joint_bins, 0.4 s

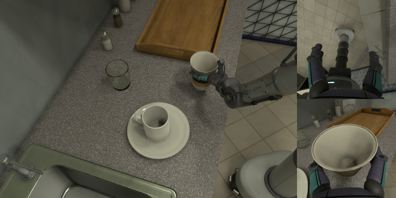R joints 112 -5 -31 110 -68 -44 -106, 225 -444 1024, -33 -89 -32, -94 34 0, 77, tips 0 -46 96, 8 43 97, -8 41 97. L joints 126 8 81 93 125 86 -9, 275 -21 1164, 0 0 -100, 0 -100 0, 83, tips 0 50 96, 8 -49 97, -8 -49 97. Torso joints 418. Camera 665 -167 1607, -33 -46 -82, -72 69 -9

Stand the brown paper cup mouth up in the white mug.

131 127 127 130 128 128 127 189 128 128 128 128 128 128 128 128 128 128 128 128 128 128 128 128 255 128 128 128 128 128 128 128 128 128 128
